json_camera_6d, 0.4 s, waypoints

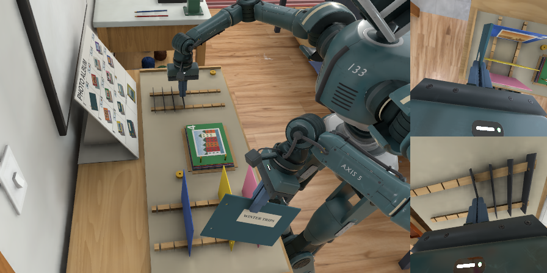R -86 -166 1365, -5 72 70, -98 8 -16, 1. L 108 151 785, -40 77 50, -16 -59 79, 3. Base. Camera 884, 5 -72 -70
{"right": {"position": [-0.086, -0.166, 1.365], "rotation": [0.170, 0.693, -0.701, -0.984, 0.080, -0.159], "gripper": 0.001}, "left": {"position": [0.108, 0.151, 0.785], "rotation": [-0.903, -0.233, -0.361, -0.163, -0.591, 0.790], "gripper": 0.003}, "base": [0.000, 0.000, 0.000]}

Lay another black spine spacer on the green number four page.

{"right": {"position": [-0.071, -0.165, 1.314], "rotation": [-0.037, 0.612, -0.790, -0.997, 0.035, 0.074], "gripper": 0.000}, "left": {"position": [0.109, 0.150, 0.785], "rotation": [-0.902, -0.234, -0.362, -0.163, -0.591, 0.790], "gripper": 0.000}, "base": [0.000, 0.000, 0.000]}
